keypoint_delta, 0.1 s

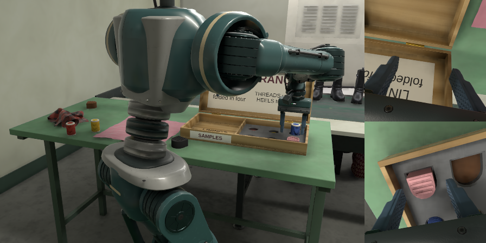R 409 419 1173, 1 100 -1, -92 1 40, 61. L 117 338 1441, 14 95 27, -90 1 44, 76. Base. Camera 493, 0 31 95, 100 0 0

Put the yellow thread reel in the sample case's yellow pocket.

R471487507489499474495499503 L500500500 B500500500
